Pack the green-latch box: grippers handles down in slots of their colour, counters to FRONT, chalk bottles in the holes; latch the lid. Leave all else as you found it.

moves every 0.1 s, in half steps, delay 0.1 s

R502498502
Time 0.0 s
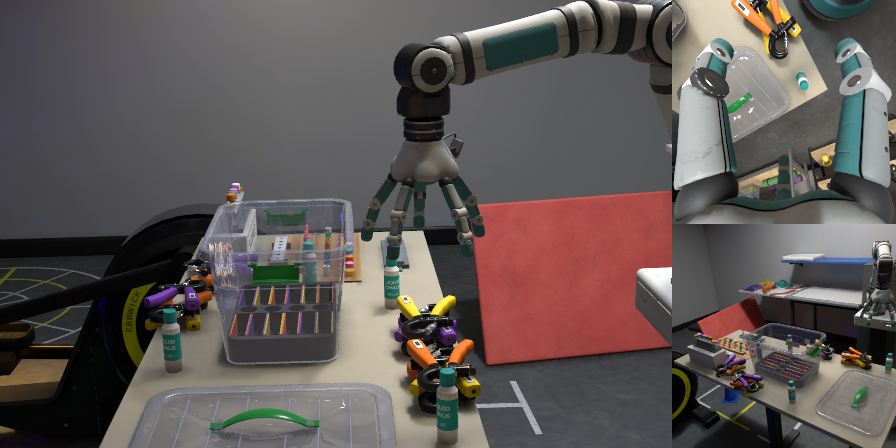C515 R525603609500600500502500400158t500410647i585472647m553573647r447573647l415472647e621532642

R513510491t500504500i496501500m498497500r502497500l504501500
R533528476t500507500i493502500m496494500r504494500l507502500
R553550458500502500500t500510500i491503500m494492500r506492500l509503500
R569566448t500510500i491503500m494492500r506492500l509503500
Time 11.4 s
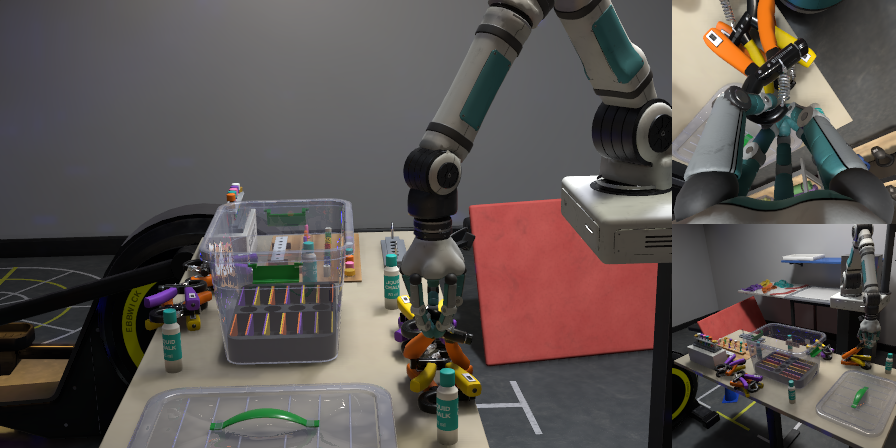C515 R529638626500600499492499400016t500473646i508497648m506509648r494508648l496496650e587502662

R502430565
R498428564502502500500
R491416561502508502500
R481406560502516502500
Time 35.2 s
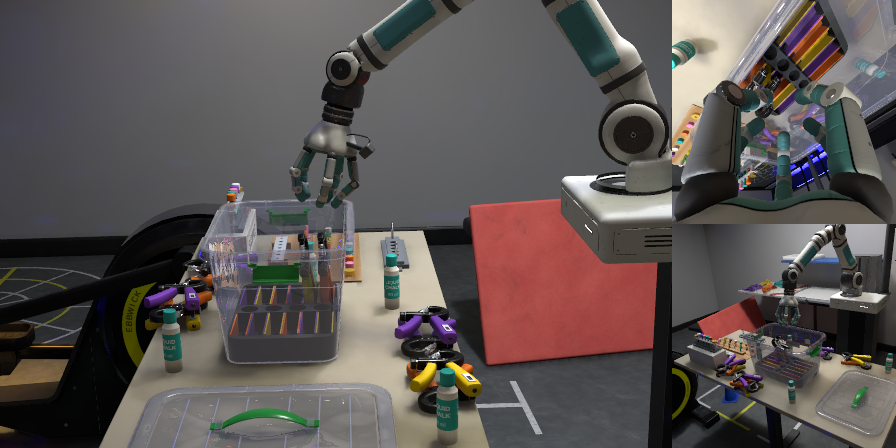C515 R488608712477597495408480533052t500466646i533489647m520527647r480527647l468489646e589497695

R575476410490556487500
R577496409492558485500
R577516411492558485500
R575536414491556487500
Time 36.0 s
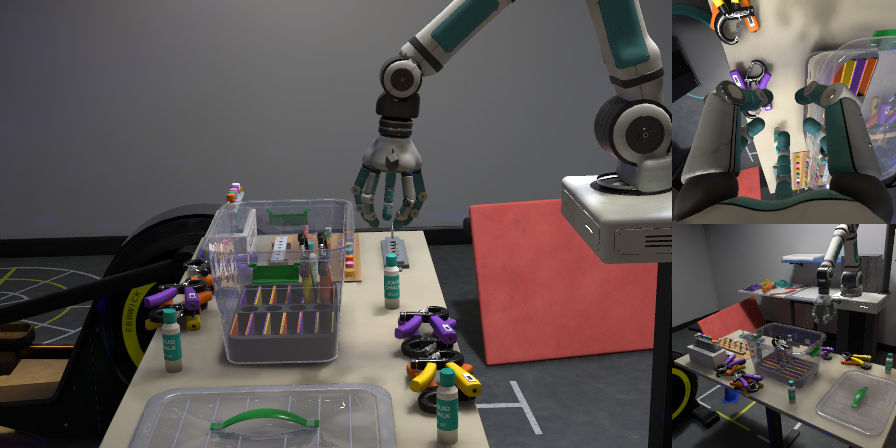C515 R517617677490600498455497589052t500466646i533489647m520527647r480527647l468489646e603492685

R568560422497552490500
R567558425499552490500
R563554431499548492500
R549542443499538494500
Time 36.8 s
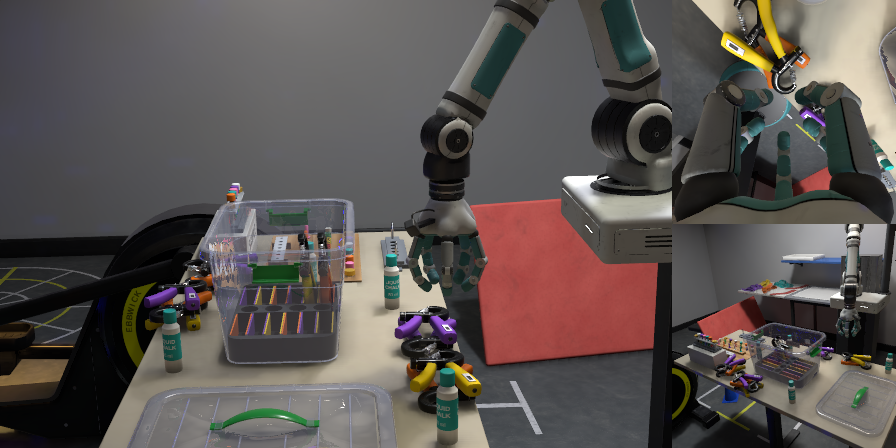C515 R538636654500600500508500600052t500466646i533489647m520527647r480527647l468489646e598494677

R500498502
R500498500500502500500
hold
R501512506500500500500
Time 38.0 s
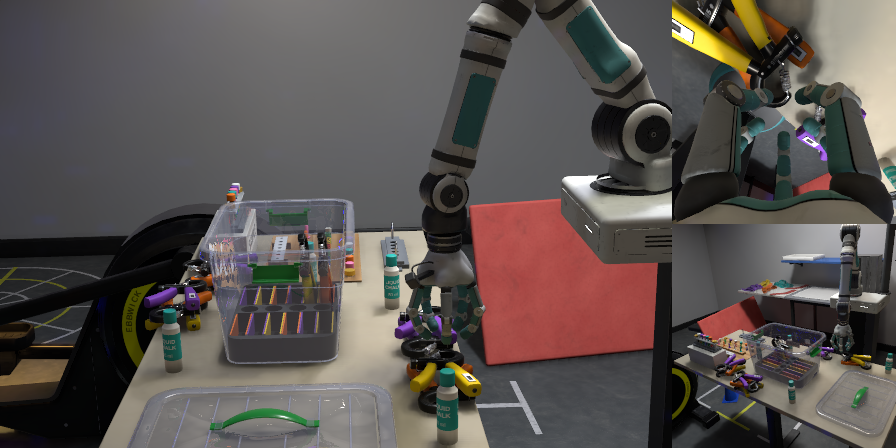C515 R538667664501600500506500600052t500466646i533489647m520527647r480527647l468489646e572508673

R503546512
R503530508
R502512504
hold
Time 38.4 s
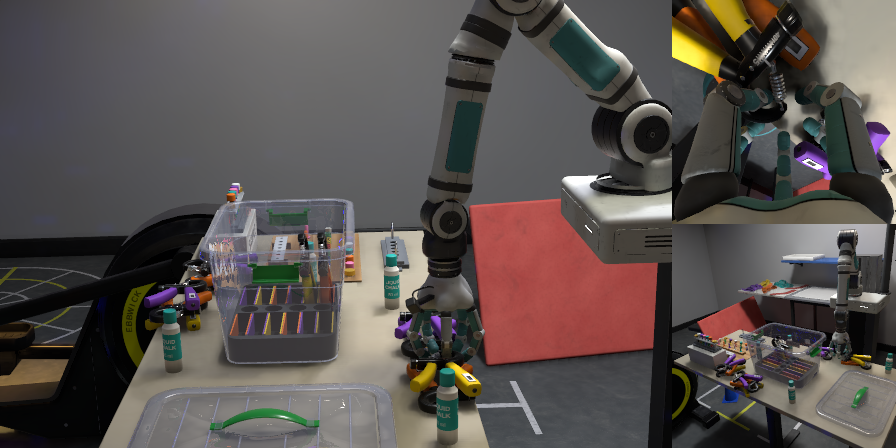C515 R538674665500600500506500600052t500466646i533489647m520527647r480527647l468489646e566513673

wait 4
R502498502
hold
hold
Rt500503500i497501500m498497500r502497500l503501500
R502500502t500505500i495502500m497496500r503496500l504501500
Rm497496500r503496500l504501500
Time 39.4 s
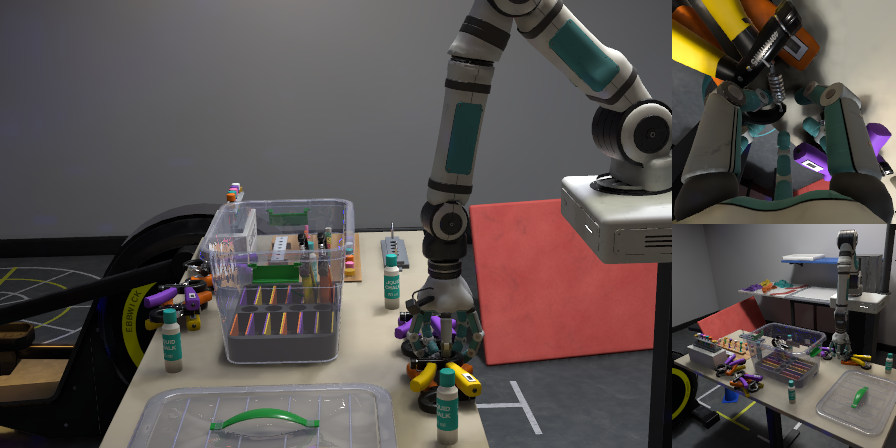C515 R538674665500600500506500600045t500470646i530490647m518525647r482525647l470490646e566513673

Rt500505500i495502500m497496500r503496500l504502500
Rt500505500i495502500m497496500r503496500l504502500
Rt500499500i495502500m497496500r503496500l504502500
Rt500498500i495502500m497496500r504496500l505501500
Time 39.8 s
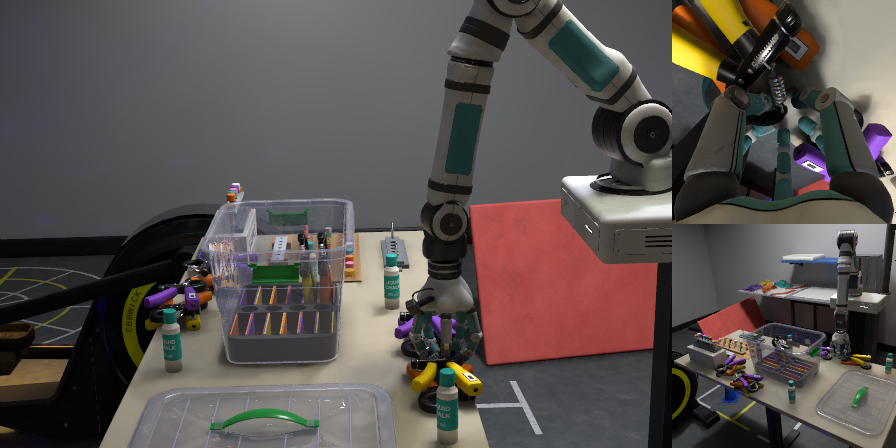C515 R538674665500600500506500600036t500472647i524492647m515520647r485520647l475492647e566513673

Ri495501500m497496500r504496500l505501500
Ri495501500m497496500r503495500l505501500
Ri495501500m497496500r503495500l505502500
Ri495502500m497495500r503495500l505502500
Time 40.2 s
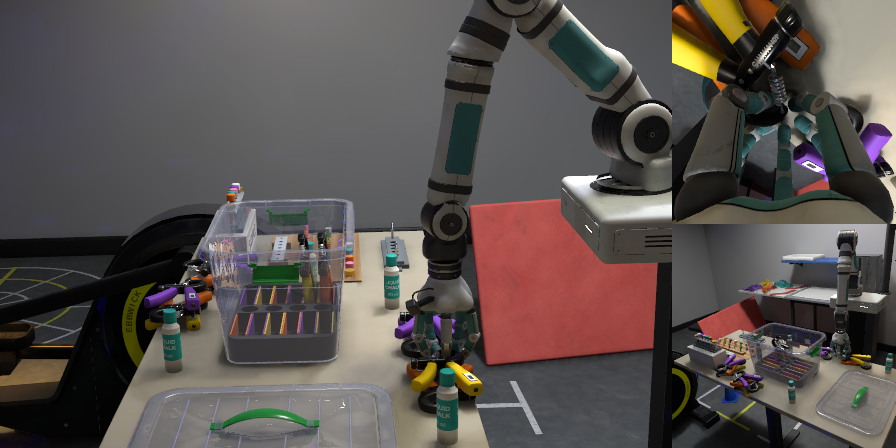C515 R538674665500600500506500600030t500471647i519494647m512516647r488516647l480493647e566513673

Ri495502500m497495500r504495500l505502500
Ri494502500m496495500r504495500l505502500
Ri494502500m496495500r504495500l505502500
Ri494502499m496495499r504495499l506502499
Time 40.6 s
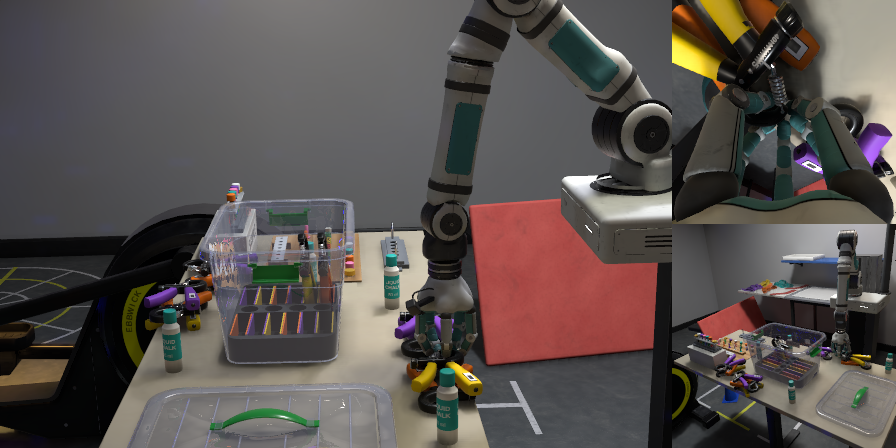C515 R538674665500600500506500600020t500471647i512496647m508510648r493510648l486496647e566513673

Ri494502499m496495499r504494500l506501499
Ri494502500m495494501r505493502l506501500
Ri493503502m495494502l506502500
Ri493503501m495493500l507503500
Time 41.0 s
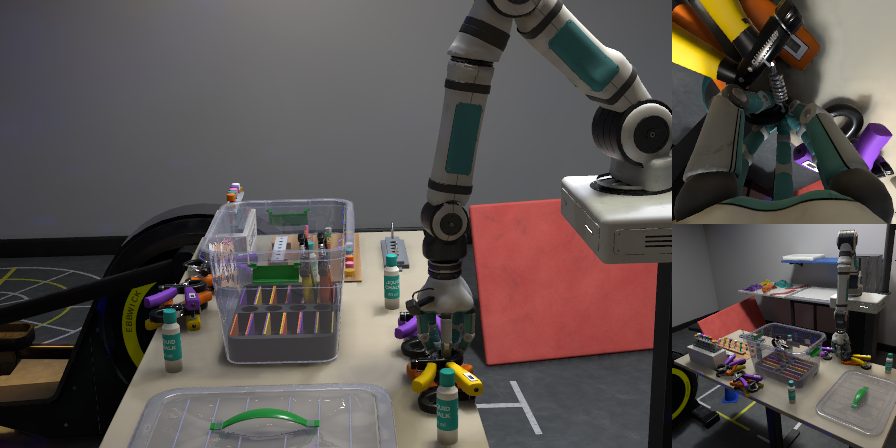C515 R538674665500600500506500600017t500471647i509496650m507509651r494508651l489496649e566513673

Rt500502500i492504498m494493497r505494497l509504500
Rt500505499i490505494m492490494r507491495l508504495
Rr508490495
R502486500i492505496m493491495l507504493
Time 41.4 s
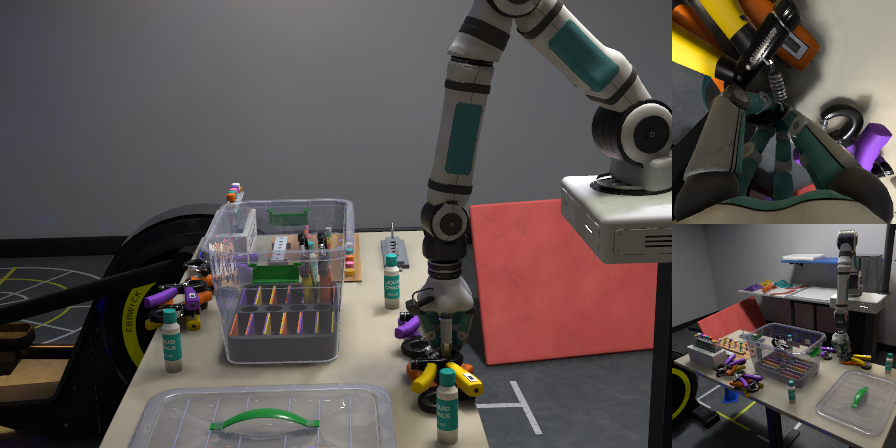C515 R538674665500600500506500600014t500472647i505495650m504506650r492507652l492495649e566513673

R502466498t500504498
R503452494
R501446492
R501440488
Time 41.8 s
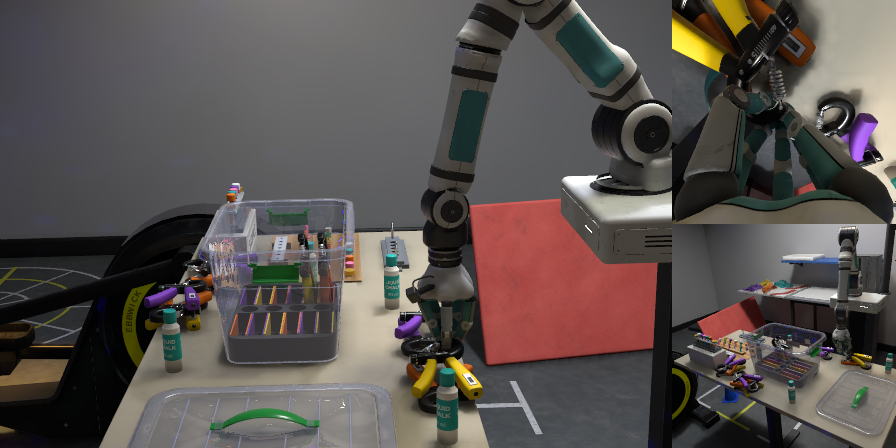C515 R538664664500600500506500600013t500472647i505494650m504505650r493505651l493494648e573507673

R502436484
R503432476
R504430466
R503430458
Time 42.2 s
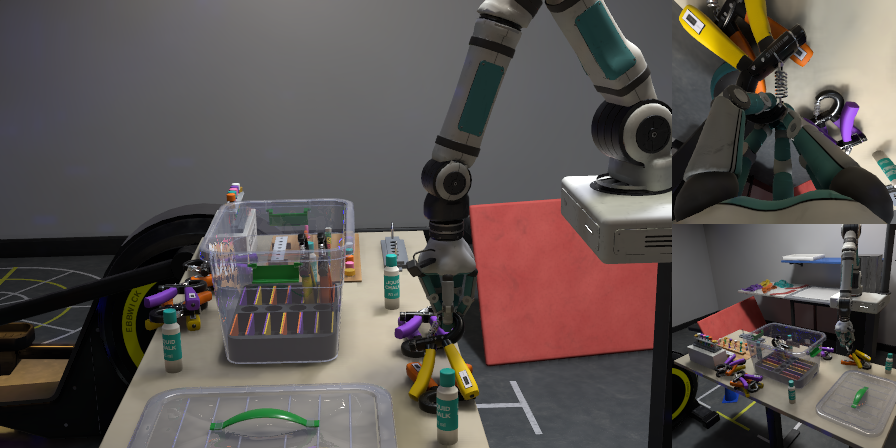C515 R539650657500600500506500600013t500472647i505494650m504505650r493505651l493494648e585499674

R504434450
R505436442
R504438434
R498430447500496500500
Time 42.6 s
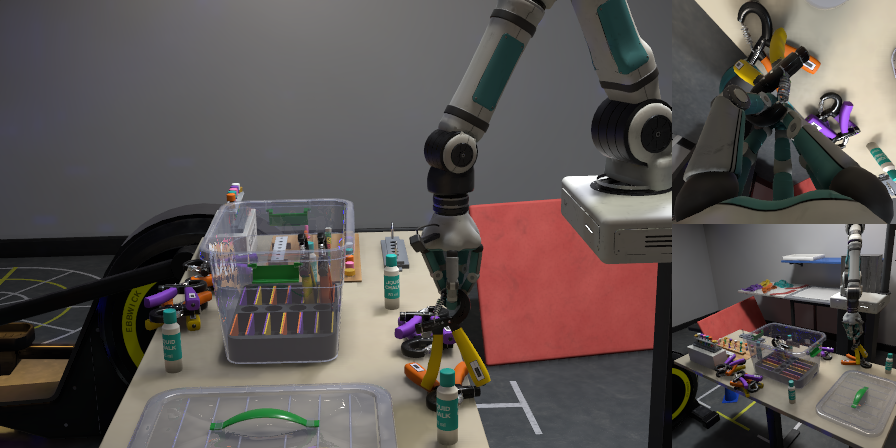C515 R539638646500600500506500600012t500472646i505494650m504505650r493505651l493494648e596495673

R489412476500488502500
R470404513498476504500
R446412544499458506500
R431422558501446506500
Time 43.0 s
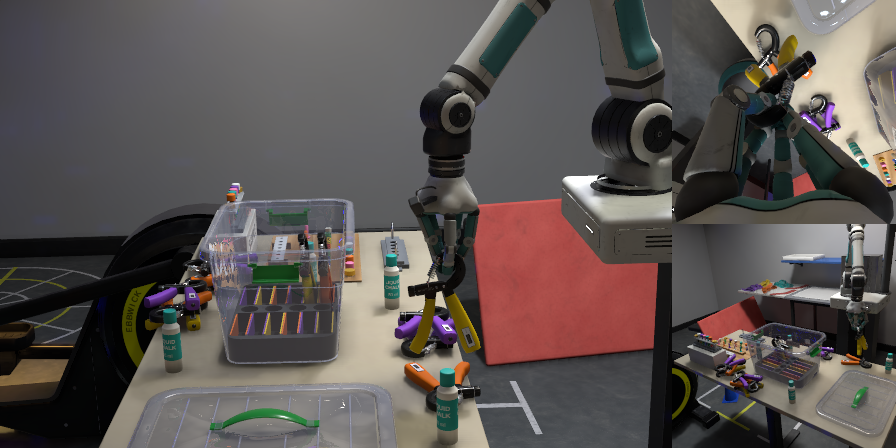C515 R533620647497600500488500599012t500473646i505494650m504505650r493505651l493494648e606492679

R424424561503442508500
R424424563503440508500
R424422563505440509500
R426422564505440511500
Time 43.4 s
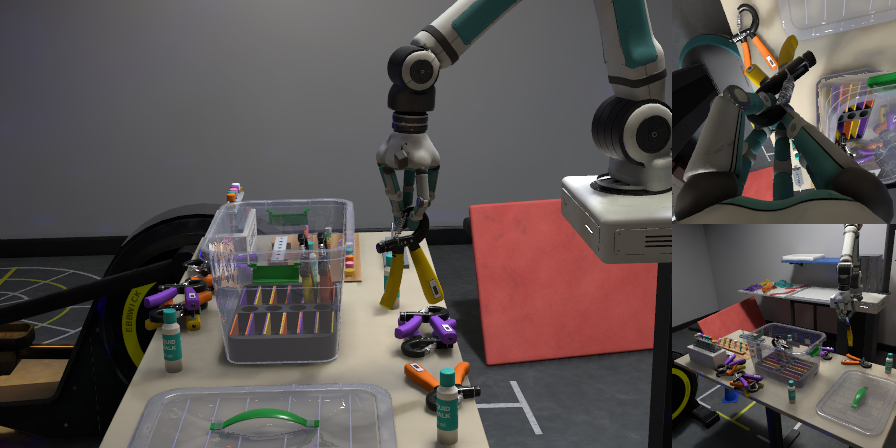C515 R516603660491600500447496585012t500472646i505494650m504505650r493505651l493494648e607491683

R426424564507442511500
R426424564509442509500
R426424562509442509500
R426424564509440509500
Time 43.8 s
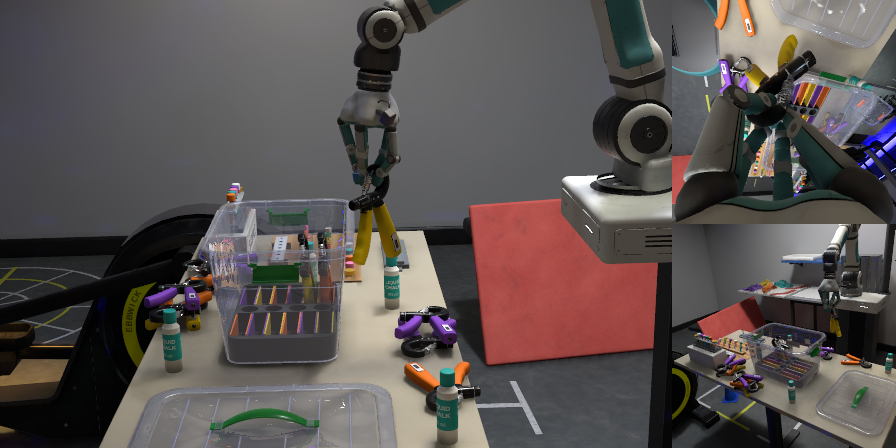C515 R497585674484599499414486550012t500473646i505494650m504505650r493505651l493494648e604492685

R426424564511440509500
R424436565513440510500
R419456569513438512500
R428500562513444510500
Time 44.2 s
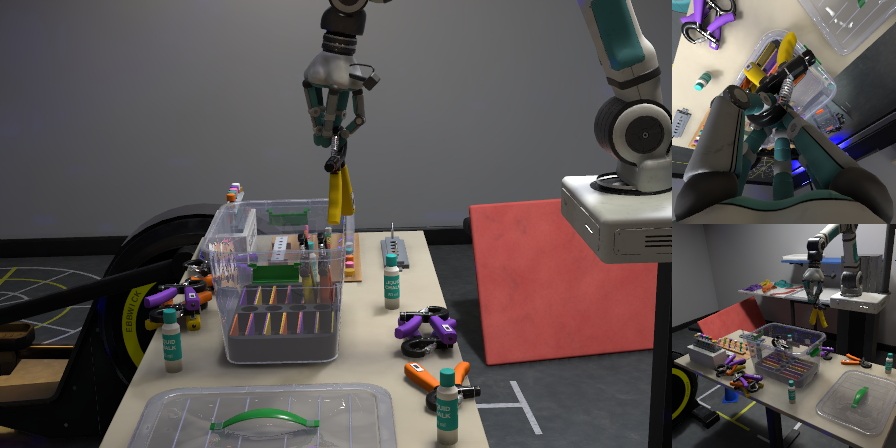C515 R482575686478598499403478512012t500473646i505494650m504505650r493505651l493494648e596494687

R450554544509460507500
R475582523505478505500
R493574509
R502546502502498502500
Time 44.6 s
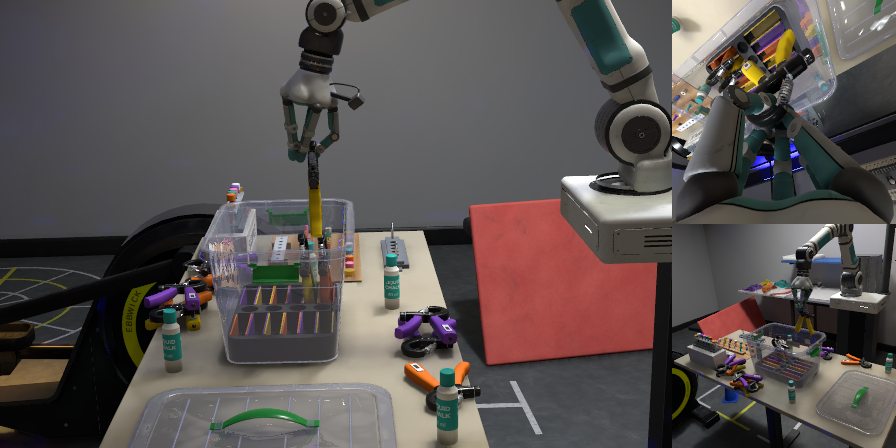C515 R474588692475597499403475492012t500473646i505494650m504505650r493505651l493494648e587498689

R504518500
hold
hold
R502522502503504492500
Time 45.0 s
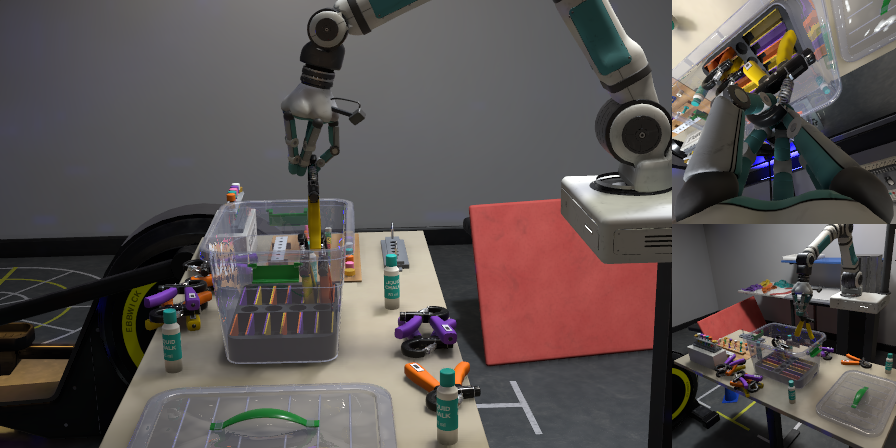C515 R474591692475597499404475491012t500473646i505494650m504505650r493505651l493494648e587498689

R502550502506508487500
R502572502503508488500
R502576502503506492500
R504578502
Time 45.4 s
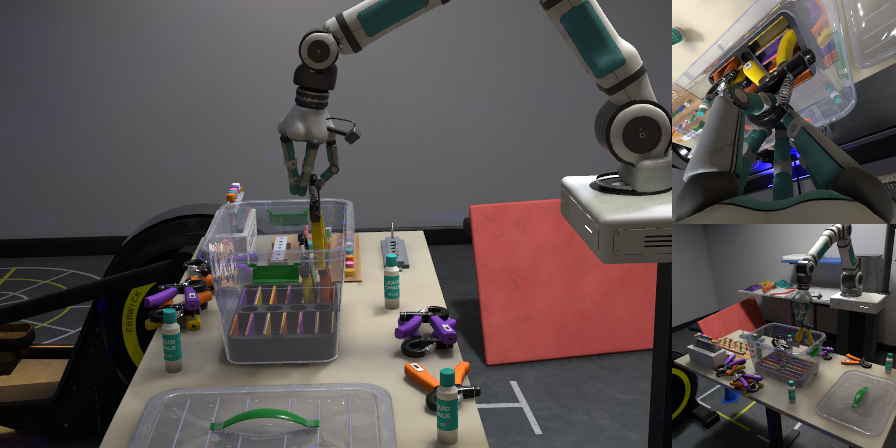C515 R474607693483598504402483496012t500473646i505494650m504505650r493505651l493494648e579502688

R504578500
R504572500
R502564502
R502554502
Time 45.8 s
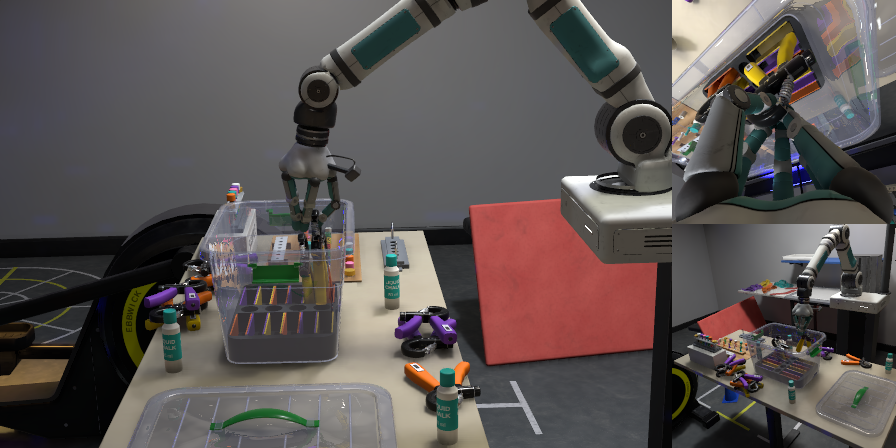C515 R474622693483598504402483496012t500473646i505494650m504505650r493505651l493494648e572506688

R502542502
R502522500
R504506500
hold
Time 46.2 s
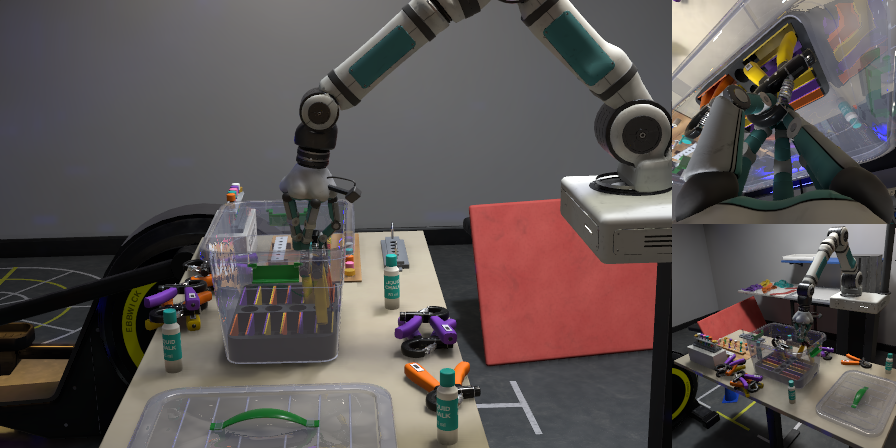C515 R474627692483598504402483496012t500473646i505494650m504505650r493505651l493494648e570508688

hold
R500506502500496498500
R500514502500494496500
R502520502
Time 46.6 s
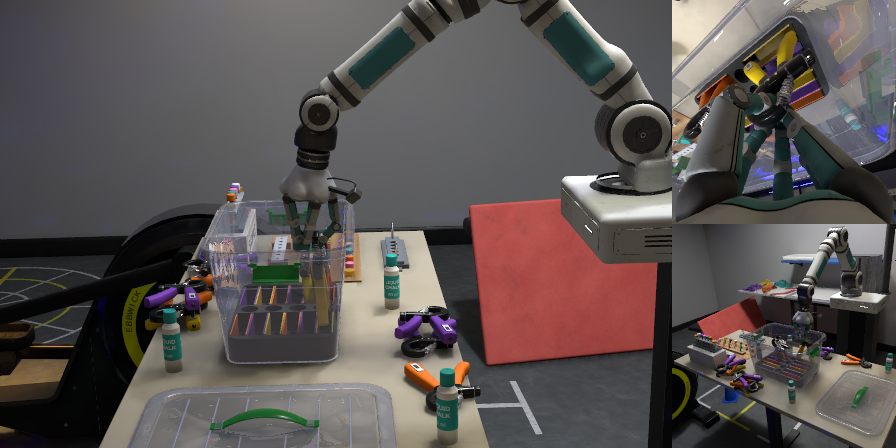C515 R474629693484599504401484493012t500473646i505494650m504505650r493505651l493494648e568509688

R502522502
R502524502
R502520502
R502512502
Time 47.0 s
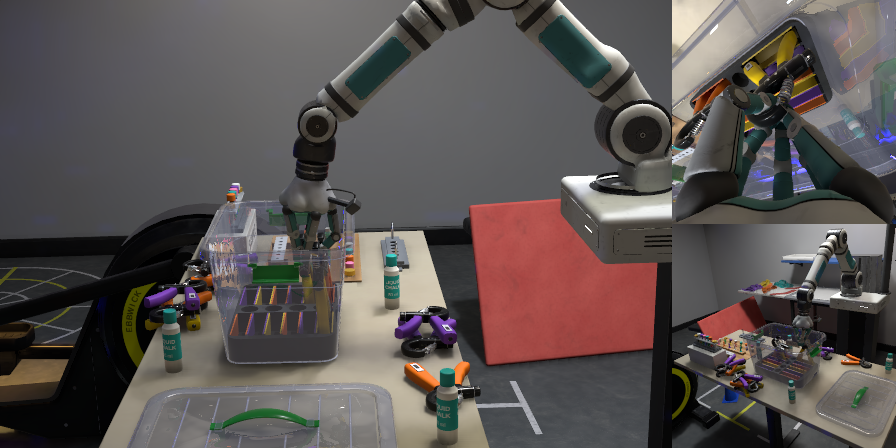C515 R474635693484599504401485493012t500473646i505494650m504505650r493505651l493494648e566511689

hold
hold
hold
R502498502500500496500t500503499i495505497m496495497r507495496l503505497
R502498502501500494500t500499500i508501500m503506500r499506500l492501499
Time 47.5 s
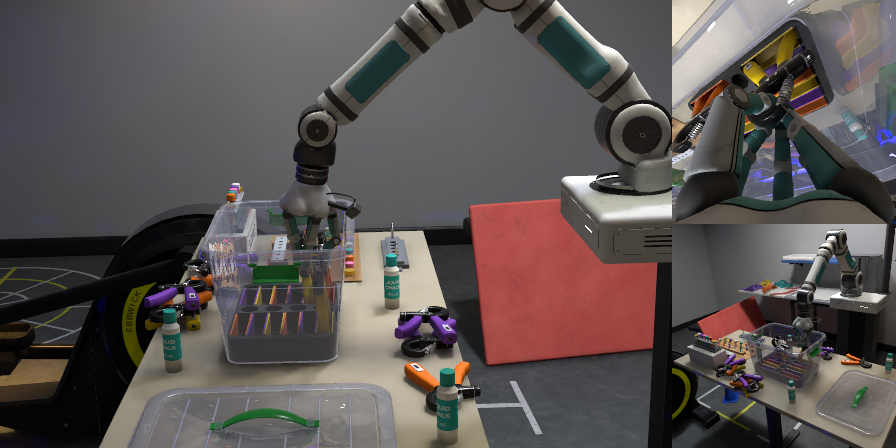C515 R474635693485599504401486493012t500473646i505494650m504505650r493505651l493494648e565512689

R502500502499500492500t500495500i522496500m511516498r491517498l479497499
R503500504499500492500t500494500i527495498m512517495r488521495l476495499
R503500504501500492500t500495500i530493498m513519497r488519496l481495500
R502500504501500492500t500498500i519496495m509513499r492512498
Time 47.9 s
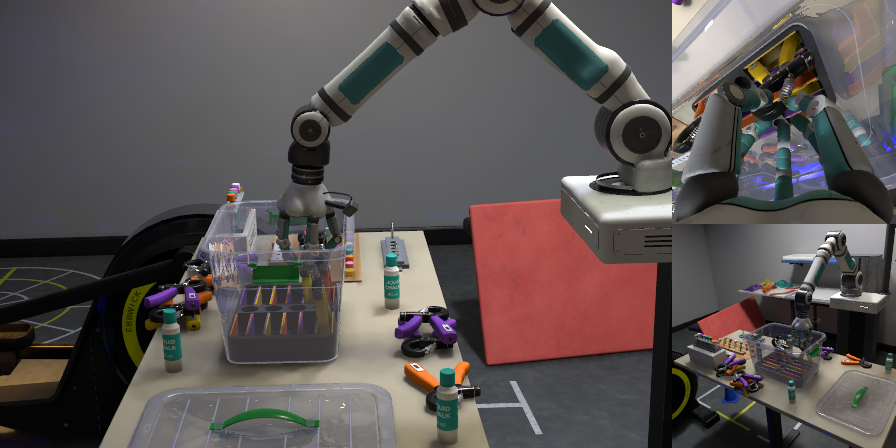C515 R474635693492600504401492493046t500465647i532489648m517523647r483524647l470490646e563514689

R502500504499500492500i506499497m505507500
R502500504499500492500i498501499
R502500504499500492500
R502500502501500492500t500502499
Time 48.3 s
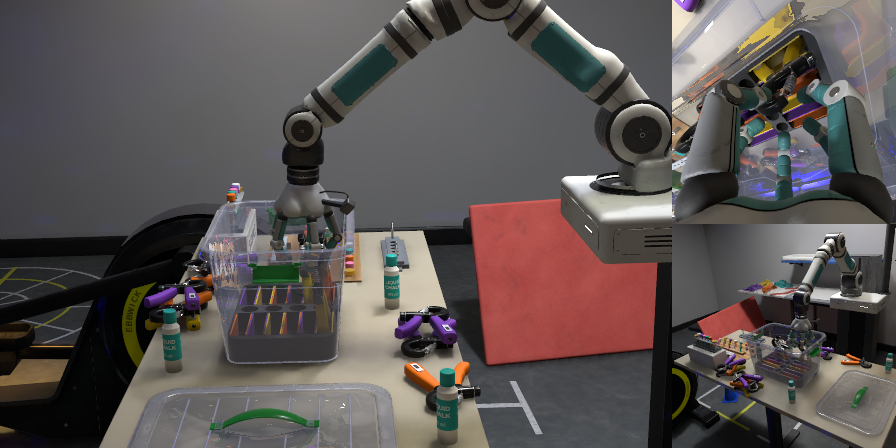C515 R474636694497600504400497493053t500464647i534489646m520527647r480528647l468489646e561516689

R502500502501500494500
R502500502t500502499
R502498504500500498500t500502499
R502498502t500503499
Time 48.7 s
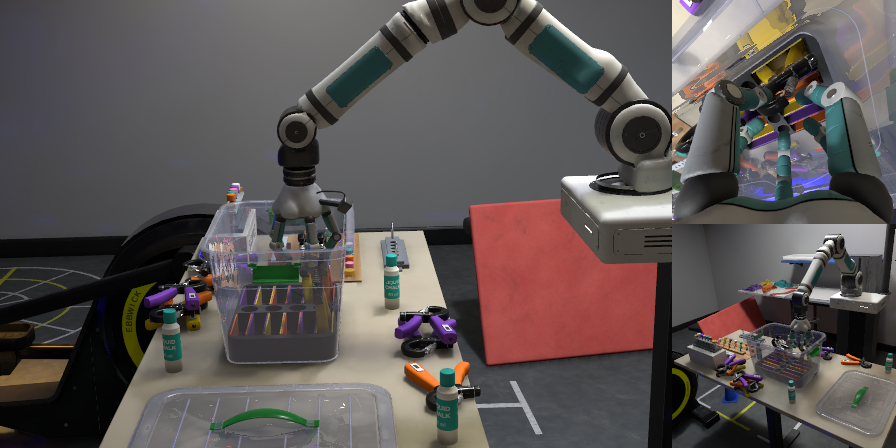C515 R475636694500600504400501493053t500465646i533490646m520527647r480528647l468489646e560518689

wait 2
Rt500502500
hold
Rt500503500
hold
R500494502
R500472502
R502446502
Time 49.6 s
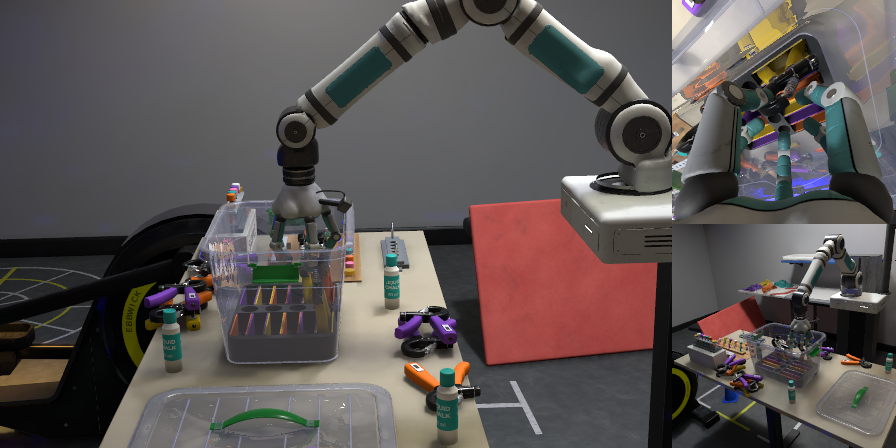C515 R475635694501600504400501493052t500466647i533490646m520527647r480528647l468489646e560517689

R504414502498502502500
R514398504498508500500t500499500
R543416513500532500500t500498500
R572450521500558502500
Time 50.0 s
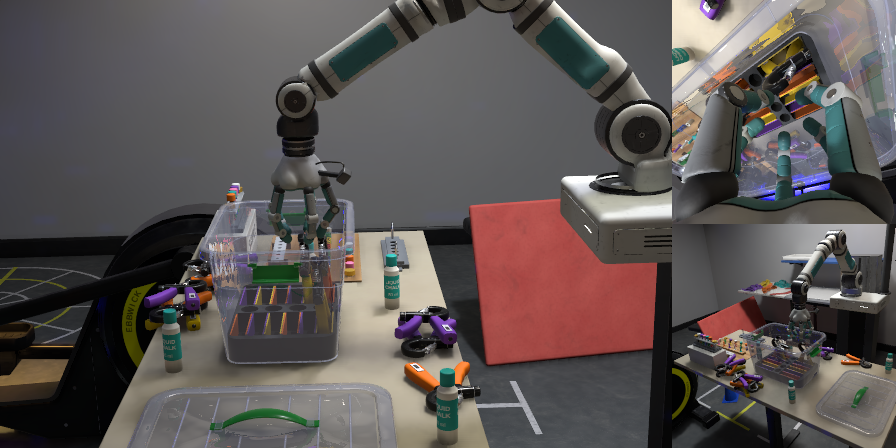C515 R478616695500600504400500504051t500467646i533490646m520527647r480528647l468489646e570508689

R588478525498570502500
R592492525498574502500
R594500525498576502500
R594504525498576502500
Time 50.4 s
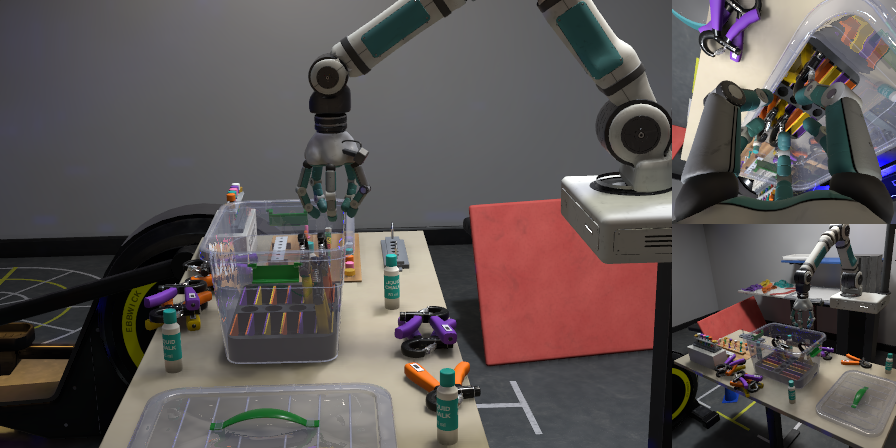C515 R494614700500600502412499548052t500466646i533490646m520527647r480528647l468489646e585499691

R594512525498576500500
R592522525498574500500
R591536527498574500500
R591548527498576500500
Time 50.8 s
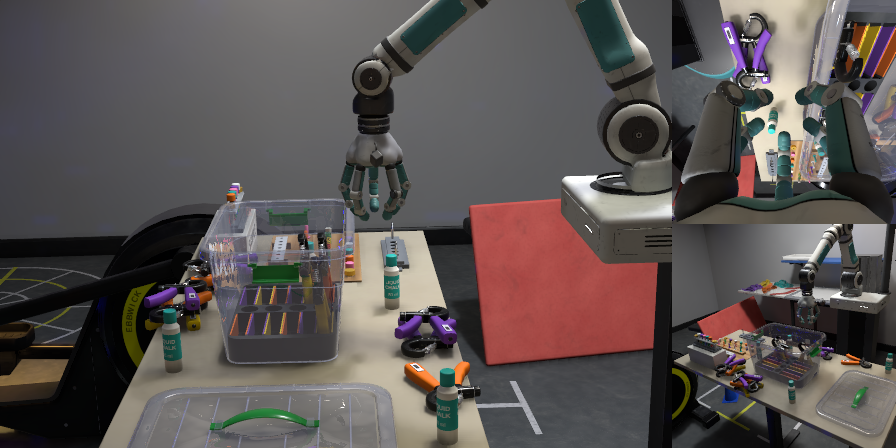C515 R514617705499600501451499587052t500466646i533490646m520527647r480528647l468489646e596494692

R590562525498574500500
R584570522498568500500
R568562518500554500500
R549548512500538500500
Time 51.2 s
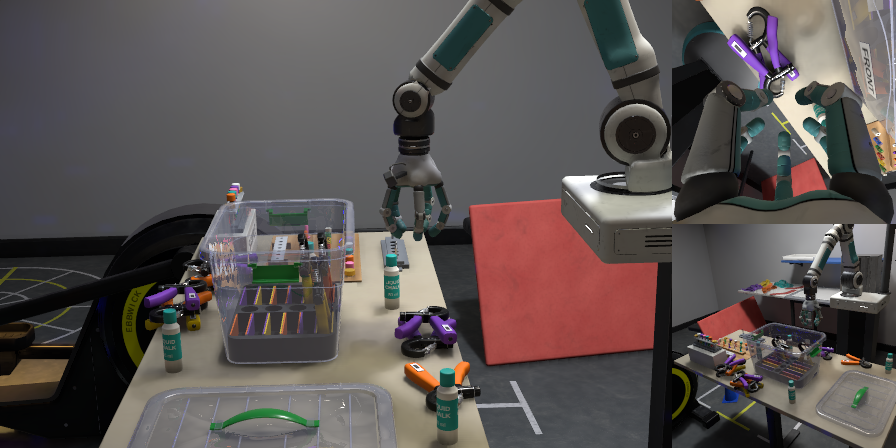C515 R533632710499600500506500600052t500466646i533490646m520527647r480528647l467489646e599493694

R526526505500520500500
hold
hold
hold
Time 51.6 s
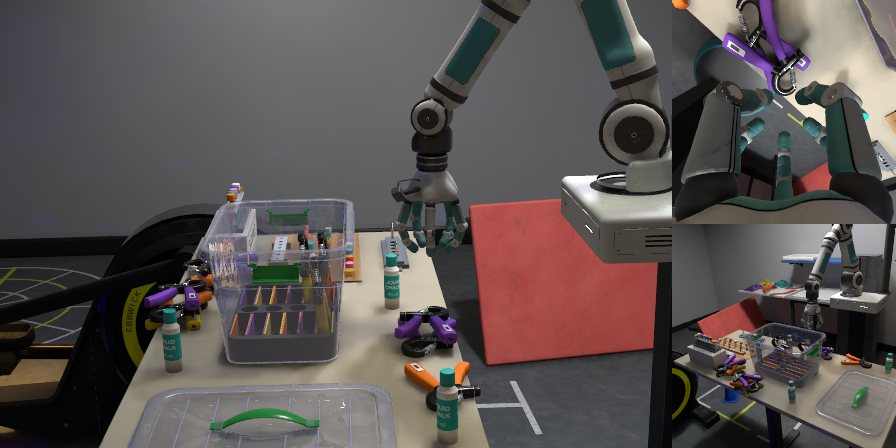C515 R536636711499600500515501599052t500466646i533490646m520527647r480528647l467489646e598494695

R503524510
R506550521
R507574527500500498500
R506588531
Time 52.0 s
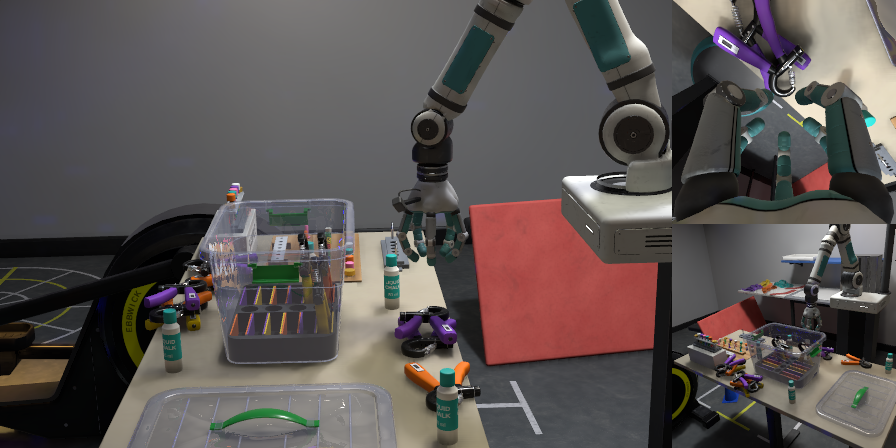C515 R537648715501600500515500599052t500466646i533490646m520527647r480528647l467489646e590497698

R508594533
R508590531
R507578525
R506564519
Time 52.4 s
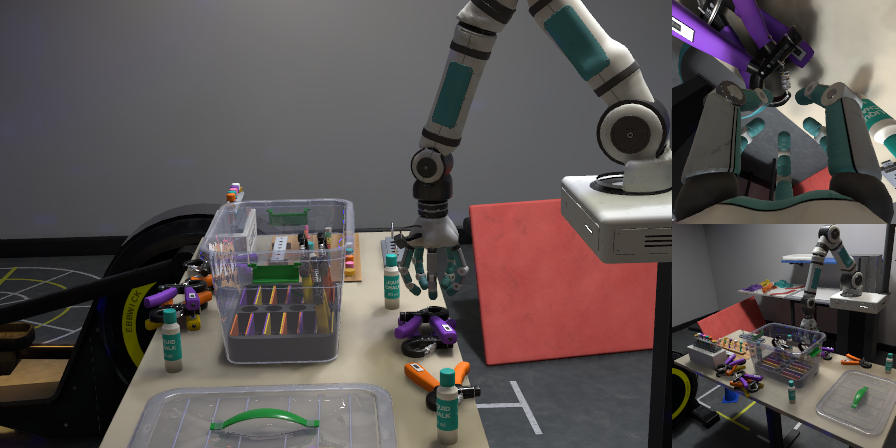C515 R538665721501600499515500599052t500466646i533490646m520527647r480528647l467489646e574508707

R505550513
R503538508
R503522504
hold
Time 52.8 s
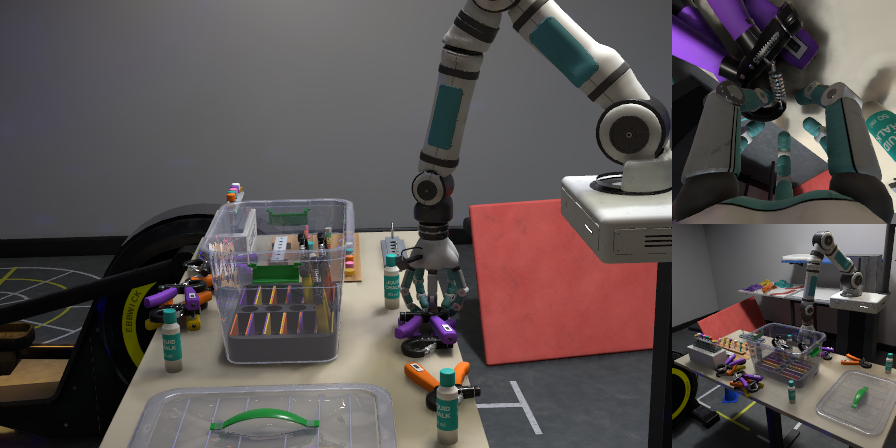C515 R539674723501600500514500599052t500466646i533490646m520527647r480528647l467489646e568514711

hold
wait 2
Rt500501500i499500500m499498500r501498500l501500500
Rt500505500i496501500m497496500r503496500l504501500
Rm497496500r503496500
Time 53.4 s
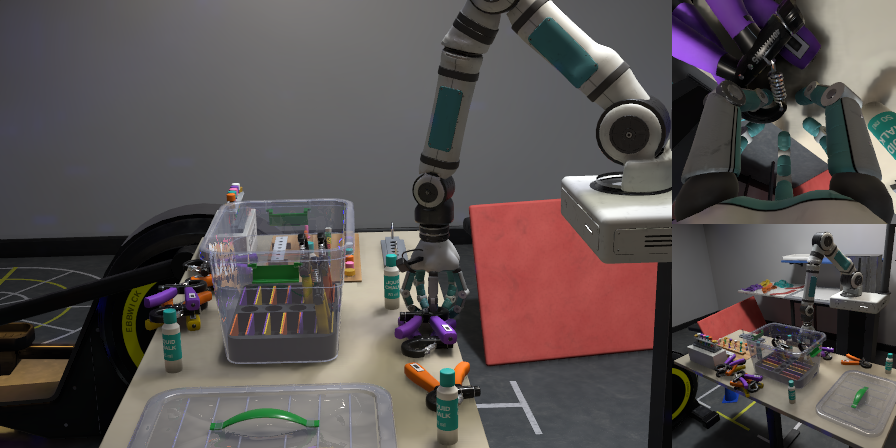C515 R539674723500600500514500599048t500468646i532490646m519526647r481526647l468490646e568514711

Rt500505500i496501500m497496500r503496500l504502500
Rt500499500i496501500m497496500r503495500l504502500
Ri496501500m497496500r503496500l504502500
Rt500498500i496501500m497495500r503495500l504501500
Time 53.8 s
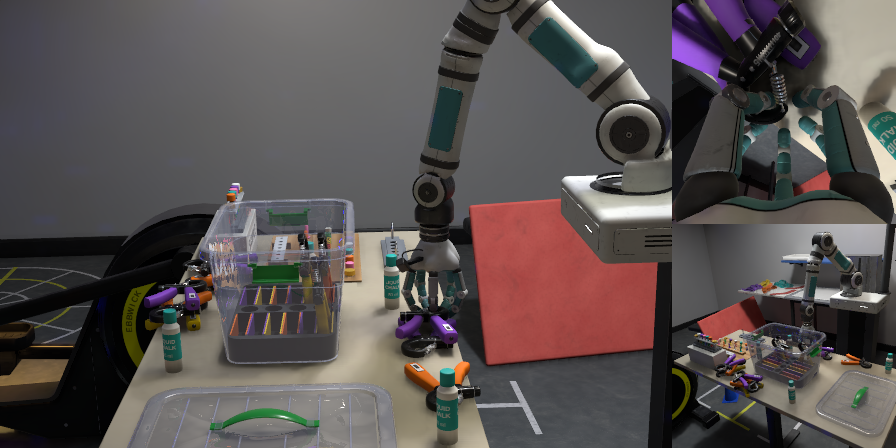C515 R539674723500600500515500599039t500469647i527491646m515521647r485521647l473492646e568514711

Ri496501500m497495500r503495500l505501500
Ri496501500m496495500r503495500l505501500
Ri496501500m496495500r504495500l505501500
Ri496501500m496495499r504495499l505502500
